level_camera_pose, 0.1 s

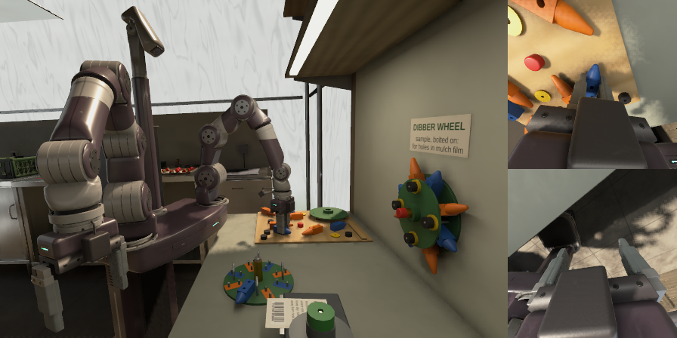R -276 256 370, 0 100 -1, -43 0 -91, 94. L 98 374 920, 0 100 1, -66 1 -75, 24. Base. Camera 403, -1 15 99, 100 4 0
R431564343500600499457500409094 L524594480500600501434501425024 B500500500

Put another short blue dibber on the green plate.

L524592480500600501434500425000
